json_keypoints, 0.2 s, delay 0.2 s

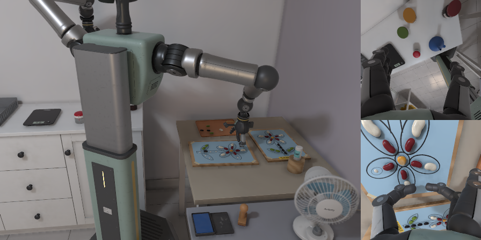R 376 -459 40, 8 4 -100, 86 50 9, 17, tips 0 -18 128, 23 98 133, 0 17 130, -23 97 134. L 340 442 427, 0 0 -100, 0 -100 0, 126, tips 0 76 145, 23 -74 147, 0 -74 147, -23 -74 147. Base. Camera -990 -733 839, 82 37 -44, 42 -91 1
{"right": {"points": [365.8, -463.7, 159.2, 359.8, -468.1, 38.0, 392.0, -449.5, 41.5], "thumb": [0.0, -18.4, 128.3], "index": [23.0, 97.7, 133.5], "middle": [0.0, 16.6, 130.4], "ring": [-23.0, 97.4, 133.8]}, "left": {"points": [340.3, 442.4, 547.4, 340.0, 369.3, 427.4, 340.0, 515.4, 427.3], "thumb": [0.0, 75.7, 144.9], "index": [23.0, -74.1, 146.5], "middle": [0.0, -74.1, 146.5], "ring": [-23.0, -74.1, 146.5]}, "base": [0.0, 0.0, 0.000]}

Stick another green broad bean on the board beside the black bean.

{"right": {"points": [425.3, -384.0, 159.3, 417.5, -390.0, 38.2, 449.2, -369.8, 41.0], "thumb": [0.0, -18.8, 128.4], "index": [23.0, 102.0, 129.6], "middle": [0.0, 16.1, 130.4], "ring": [-23.0, 102.4, 129.0]}, "left": {"points": [341.5, 442.8, 546.9, 341.3, 369.5, 427.0, 341.3, 515.6, 426.8]}}
